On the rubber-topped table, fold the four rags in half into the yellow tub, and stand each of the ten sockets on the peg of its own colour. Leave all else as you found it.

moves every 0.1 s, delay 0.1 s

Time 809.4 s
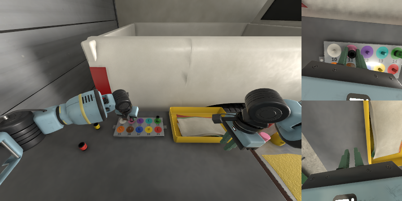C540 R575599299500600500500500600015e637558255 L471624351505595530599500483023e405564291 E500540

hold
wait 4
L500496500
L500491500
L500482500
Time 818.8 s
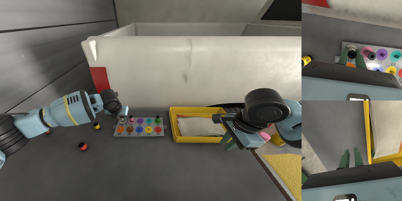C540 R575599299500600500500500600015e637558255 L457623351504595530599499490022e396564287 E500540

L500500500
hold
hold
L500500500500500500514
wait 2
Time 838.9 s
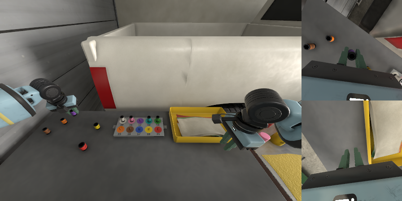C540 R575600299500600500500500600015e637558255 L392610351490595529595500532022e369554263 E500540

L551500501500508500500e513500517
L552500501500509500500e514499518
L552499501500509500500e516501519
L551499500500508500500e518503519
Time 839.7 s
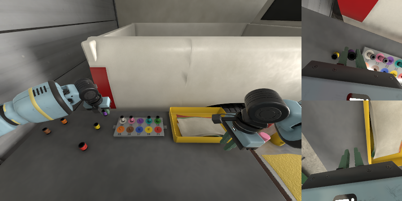C540 R575600299500600500500500600015e637558255 L437610352499595531600499507022e383556279 E500540

L551500500500508500500e529502520
L552500500500509500500e530501519
L551501500500509500500e531501518
L551500500500509500500
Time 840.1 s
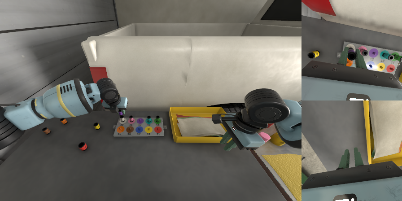C540 R575600299500600500500500600015e637558255 L460610352502595530600500494022e396556288 E500540

L552500500500509500500
L549502500500508500500
L534509500501506499500
L518514500
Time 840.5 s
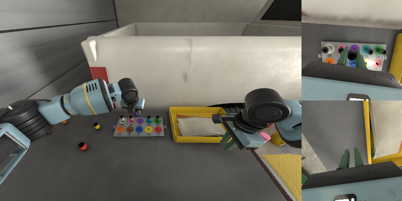C540 R575599299500600500500500600015e637558255 L482611352506595530598500481022e411557295 E500540

L506514500
L501509500500500500500
hold
L500501500
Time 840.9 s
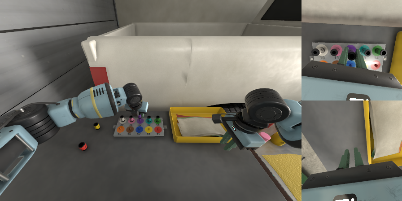C540 R575599299500600500500500600015e637558255 L484616352507595530598499480022e415561295 E500540

hold
hold
L500502500
L501505500
L501508500
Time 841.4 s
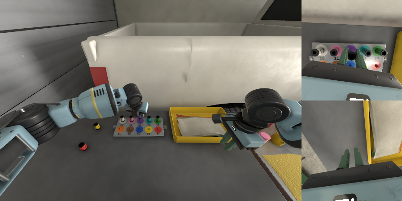C540 R575599299500600500500500600015e637558255 L484617352507595530598499480022e415561295 E500540

L501509500e501501500
L500510500
L500509500
L500509500
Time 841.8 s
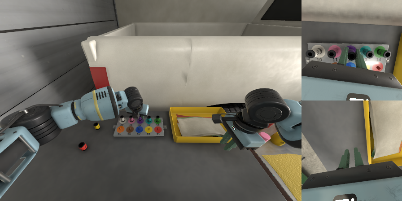C540 R575599299500600500500500600015e637558255 L485621352507595530598499480022e416562295 E500540

L500507500
L500506500
L500504500
hold
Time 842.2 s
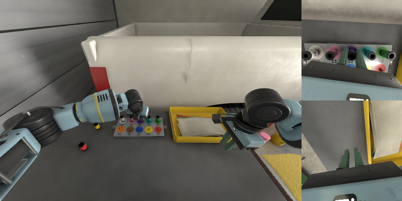C540 R575599299500600500500500600015e637558255 L485625352507595530598499480022e416564295 E500540

hold
L500501499500500500510
L500500499
hold
hold
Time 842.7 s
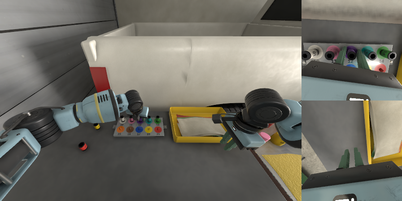C540 R575599299500600500500500600015e637558255 L485625352507595530598499480032e416564295 E500540

hold
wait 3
L500496500
L500491500
L500483500
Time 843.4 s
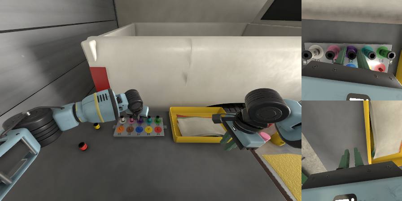C540 R575599299500600500500500600015e637558255 L485623352507595530598499480032e416564295 E500540

L499478499
L493476496500499500500
L485478491500497500500
L472486484500495500500e470490491
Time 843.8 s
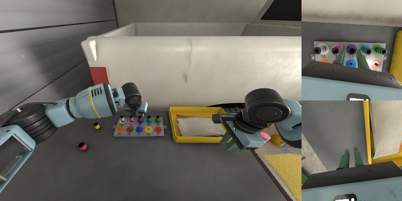C540 R575599299500600500500500600015e637558255 L482614351506595530598499481032e414560295 E500540

L461495477500494500500e461494485
L457500474500494500500e459498481
L457501474500494500500
L457501474499493501500
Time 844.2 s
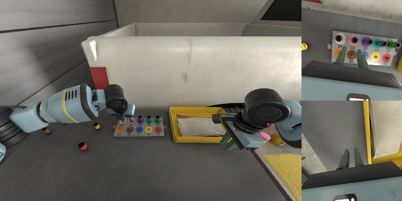C540 R575600299500600500500500600015e637558255 L466612341504595531599499490032e398557289 E500540

L457500474499493501500
L457500474500494500500
L457501474500494500500e464495467
L458502475499493500500
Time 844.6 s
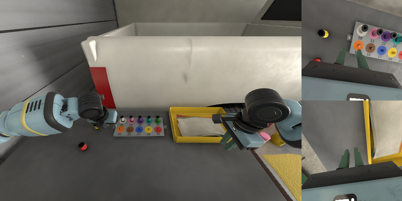C540 R575599299500600500500500600015e637558255 L447612329501595531600500499032e381558277 E500540

L459503476499494500500
L461506476500495500500
L463507477500495500500
L465507478500496500500
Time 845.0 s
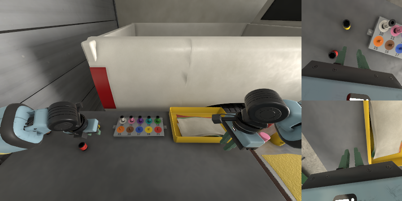C540 R575600299500600500500500600015e637558255 L430614318498595531600499508032e368556261 E500540

L468507480499496501500
L476505486
L485504491500498500500
L494502496
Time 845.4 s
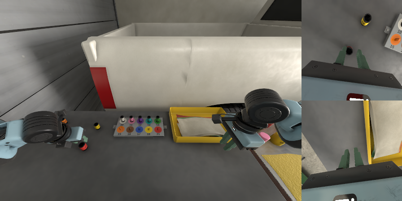C540 R575600299500600500500500600015e637558255 L417616311496595531599500513032e360554247 E500540

hold
hold
L500500500
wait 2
L500502500500500500511
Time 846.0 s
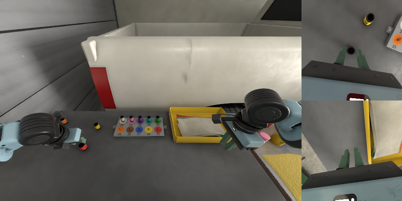C540 R575600299500600500500500600015e637558255 L417616310496595531599499514032e359554245 E500540

L500504500
L501506499
L501509499
L501512499
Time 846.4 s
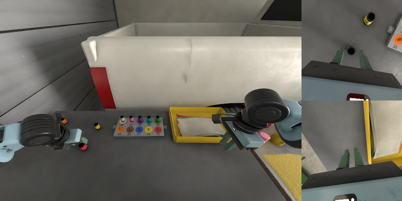C540 R575600299500600500500500600015e637558255 L417618310496595531599499514043e360555245 E500540

L500514500
L500515500
L500514500
L500511500
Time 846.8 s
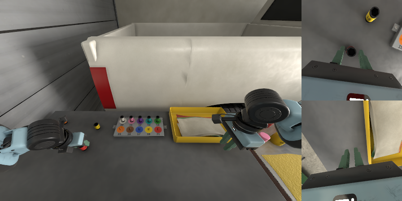C540 R575600299500600500500500600015e637558255 L417624310496595531599500514043e360557246 E500540

L500507500
L500503500
Le500496502
hold
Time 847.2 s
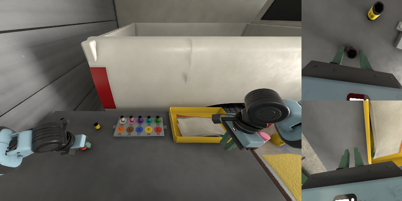C540 R575600299500600500500500600015e637558255 L417627310496595531599500514043e360558246 E500540

hold
hold
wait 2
L500500500500500500492
hold
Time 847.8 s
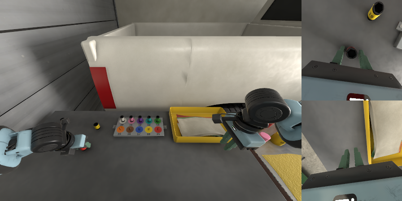C540 R575599299500600500500500600015e637558255 L417627309496595531599499514043e360556246 E500540

L500500500500500500492
hold
L500500500500500500492
hold
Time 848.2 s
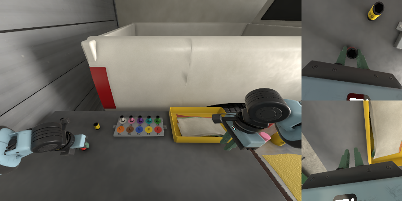C540 R575599299500600500500500600015e637558255 L417627309496595531599500514029e360556246 E500540

hold
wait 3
L500495500
L500489500
L500480500
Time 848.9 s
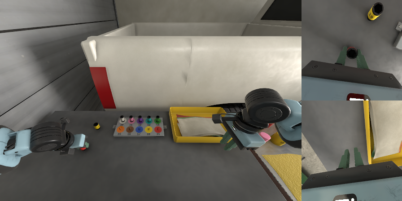C540 R575599299500600500500500600015e637558255 L417625309496595531599499514028e360556246 E500540

L501473500
L505468501
L512469503500501500500
L528479508500503500500
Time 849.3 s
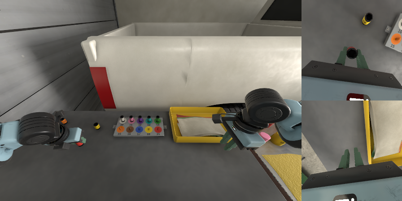C540 R575599299500600500500500600015e637558255 L418613310496595531599499514028e360553246 E500540

L543491512500505500500
L550498514500505500500e527505547
L551499515500505500500
L551499514500506500500
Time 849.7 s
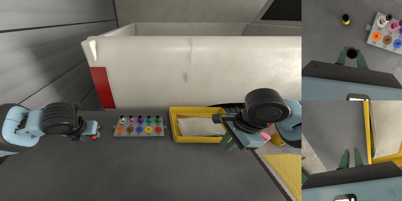C540 R575599299500600500500500600015e637558255 L437609315498595531600500507028e367554261 E500540

L551499513500506500500
L551500513500505500500e538504537
L550500514500505499500e540502533
L550499514501505499500e541503529
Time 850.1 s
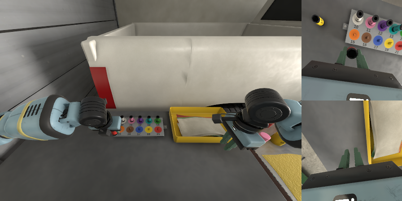C540 R575599299500600500500500600015e637558255 L459609321500595530600500499028e384557279 E500540

L551499514501505500500e543502527
L551499513500505500500e545501524
L551499513500505500500e544501520
L550499514500505499500e545500517
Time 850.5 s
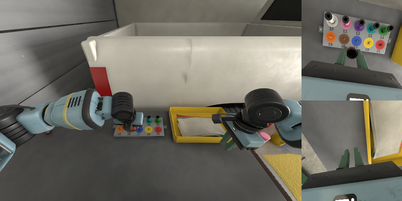C540 R575599299500600500500500600015e637558255 L479610327502595530600500492028e403558291 E500540

L550500514500506499500e546500514
L550500513501506500500e547499511
L548503512501505500500e545500507
L534509509500504500500
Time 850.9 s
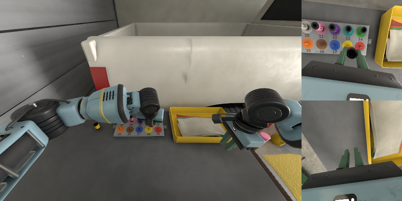C540 R575599299500600500500500600015e637558255 L504610333505595530599500483028e424558298 E500540

L518514505
L506514502
L501509501
L500505500
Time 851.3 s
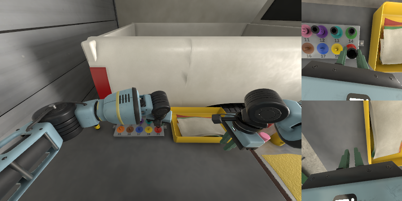C540 R575600299500600500500500600015e637558255 L511615336506595530598500481028e434561299 E500540

hold
hold
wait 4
L500502500
L499505500
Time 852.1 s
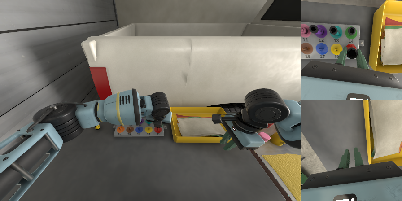C540 R575600299500600500500500600015e637558255 L511616336506595530598500481028e434561298 E500540

L500508500
L500509501
L500509500
L500509500
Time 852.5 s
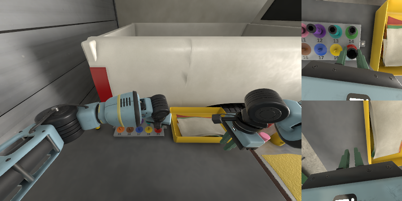C540 R575600299500600500500500600015e637558255 L511619336506595530598500481028e434563298 E500540

L500509500
L500508501
L500505501
L500503501
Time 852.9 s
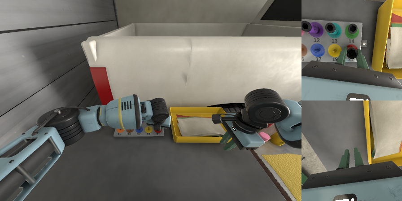C540 R575600299500600500500500600015e637558255 L511623336506595530598500480028e434565298 E500540

L500502501
hold
hold
L500501501500500500510
L500500501
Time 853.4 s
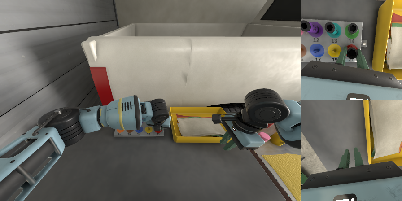C540 R575600299500600500500500600015e637558255 L511624336506595530598500480028e434566298 E500540

hold
hold
hold
hold
L500496500
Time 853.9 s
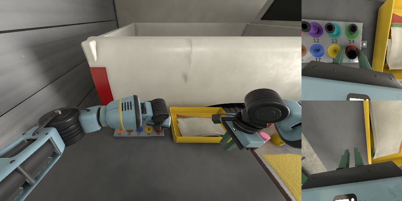C540 R575600299500600500500500600015e637558255 L511624336506595530598500480038e434566298 E500540

L500491500
L500484500
L498478500e497486503
L492475500500499500500e491484503
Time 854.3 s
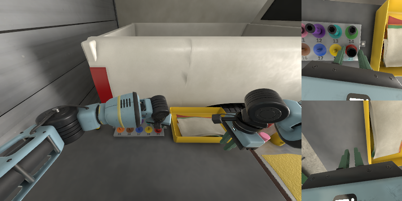C540 R575600299500600500500500600015e637558255 L511618336506595530598500480038e434564298 E500540

L483478501500498500500e484487501
L468487502500497500500
L456495502500495500500
L450500502500494500500
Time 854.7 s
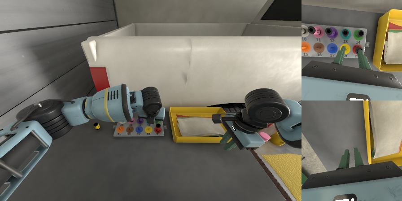C540 R575600299500600500500500600015e637558255 L501611336505595531599500484038e426558298 E500540

L450500503500494500500e457499489
L451500503500495500500e459496487
L451499503500495500500e461497485
L450500502499494500500e462498483
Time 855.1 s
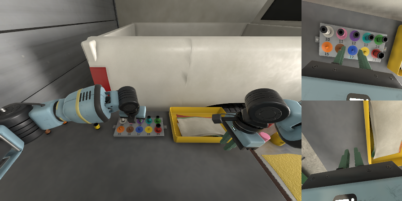C540 R575600299500600500500500600015e637558255 L479610337503595531600499493038e408558293 E500540

L450501502499494500500e463498481
L451500503500495500500
L451501502500495501500
L452503502500495501500
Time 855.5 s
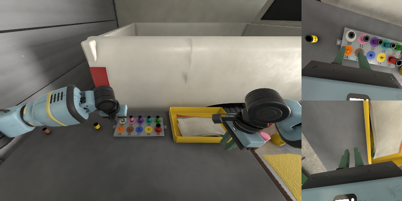C540 R575599299500600500500500600015e637558255 L457610338501595531600499501038e391557285 E500540

L454505502500495500500
L456507502500496500500e477498479
L458507502500496500500e479496480
L460507502500496500500
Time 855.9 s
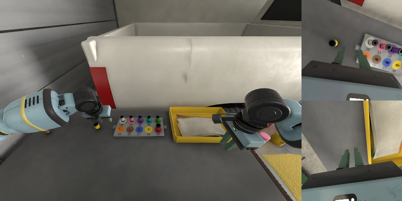C540 R575599299500600500500500600015e637558255 L437613339498595531600499508038e379557275 E500540

L463507502500497500500
L473505502500498500500
L483504501
L492502500
